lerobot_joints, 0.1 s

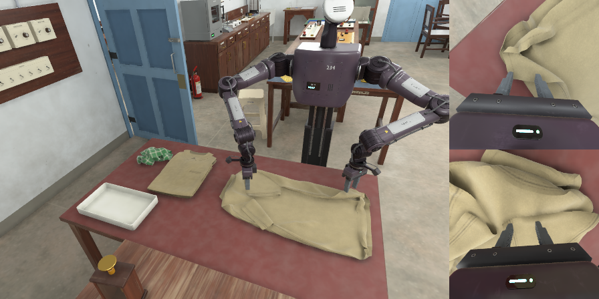R joints 76 43 -106 83 -63 -7 18, 493 -251 48, 0 0 -100, -93 -37 0, 47. L joints 59 58 -93 113 -65 -27 13, 355 214 49, 4 -3 -100, 80 -59 5, 46. Torso joints 820. Base. Camera 1441 124 932, -74 -38 -55, -41 91 -7
{"right_j1.pos": 76.5, "right_j2.pos": 43.2, "right_j3.pos": -106.1, "right_j4.pos": 82.9, "right_j5.pos": -63.5, "right_j6.pos": -6.9, "right_j7.pos": 17.6, "right_grip.pos": 43, "left_j1.pos": 58.7, "left_j2.pos": 57.8, "left_j3.pos": -92.7, "left_j4.pos": 113.5, "left_j5.pos": -65.2, "left_j6.pos": -27.2, "left_j7.pos": 12.9, "left_grip.pos": 42, "t1.pos": 820.3, "forward.pos": 0.0, "left.pos": 0.0, "turn_left.pos": 0.0}

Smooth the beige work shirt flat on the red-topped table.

{"right_j1.pos": 75.3, "right_j2.pos": 42.4, "right_j3.pos": -106.4, "right_j4.pos": 81.4, "right_j5.pos": -62.1, "right_j6.pos": -7.1, "right_j7.pos": 16.9, "right_grip.pos": 43, "left_j1.pos": 57.7, "left_j2.pos": 57.0, "left_j3.pos": -93.4, "left_j4.pos": 112.1, "left_j5.pos": -63.6, "left_j6.pos": -27.8, "left_j7.pos": 10.4, "left_grip.pos": 42, "t1.pos": 820.3, "forward.pos": 0.0, "left.pos": -0.1, "turn_left.pos": 0.0}
